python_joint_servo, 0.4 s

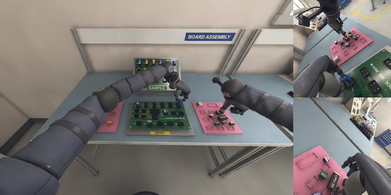R joints 76 53 -79 97 47 -104 107, 569 -375 57, 0 0 -100, 35 -94 0, 41, tips 15 8 125, 15 85 126, 7 44 74, -10 40 66, -21 39 60. L joints 80 -2 -74 48 95 -66 -40, 615 -125 73, -1 0 -100, -11 99 0, 3, tips 15 -35 124, 16 -60 125, 7 -45 63, -10 -42 56, -22 -41 51. Torso joints 661. Base. Camera 133 10 516, 73 10 -67, 13 -99 0
right.servo_j([1.323, 0.930, -1.372, 1.691, 0.813, -1.815, 1.872])
right.gripper.move(0.041)
right.move_thumb(0.015, 0.008, 0.125)
right.move_index(0.015, 0.085, 0.126)
right.move_middle(0.007, 0.044, 0.074)
right.move_ring(-0.010, 0.040, 0.066)
right.move_little(-0.021, 0.039, 0.060)
left.servo_j([1.397, -0.031, -1.294, 0.838, 1.653, -1.147, -0.695])
left.gripper.move(0.003)
left.move_thumb(0.015, -0.035, 0.124)
left.move_index(0.016, -0.060, 0.125)
left.move_middle(0.007, -0.045, 0.063)
left.move_ring(-0.010, -0.042, 0.056)
left.move_little(-0.022, -0.041, 0.051)
torso.move(0.661)
base.move(0.000, 0.000, 0.000)

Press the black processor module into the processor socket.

right.servo_j([1.305, 0.928, -1.377, 1.688, 0.800, -1.801, 1.881])
right.gripper.move(0.042)
right.move_thumb(0.015, 0.008, 0.124)
right.move_ring(-0.010, 0.040, 0.065)
left.servo_j([1.386, -0.028, -1.297, 0.841, 1.643, -1.133, -0.689])
left.gripper.move(0.000)
left.move_thumb(0.016, -0.046, 0.121)
left.move_index(0.018, -0.050, 0.122)
left.move_ring(-0.011, -0.042, 0.056)
left.move_little(-0.021, -0.041, 0.051)
